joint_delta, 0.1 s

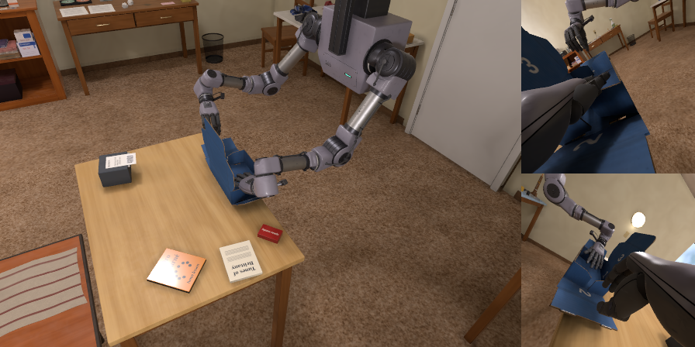R joints 20 25 91 86 -89 -66, 515 -227 864, 9 44 -89, 18 87 45, 26, tips 15 26 125, 22 68 125, 5 67 125, -13 68 122, -33 69 110. L joints 24 -2 77 46 -100 -73, 501 106 759, -12 -18 -98, -9 98 -18, 30, tips 57 -103 74, 30 -143 97, 5 -154 102, -20 -145 97, -44 -122 85. Torso joints 422. Base. Camera 970 992 1702, -38 -67 -64, -88 47 2

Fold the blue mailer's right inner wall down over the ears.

R491560408607535409500t500500500i500500500m500500500r500500500l500500500 L490500502496505494501t499500501i500499499m500501500r500500500l500500500 B500500500
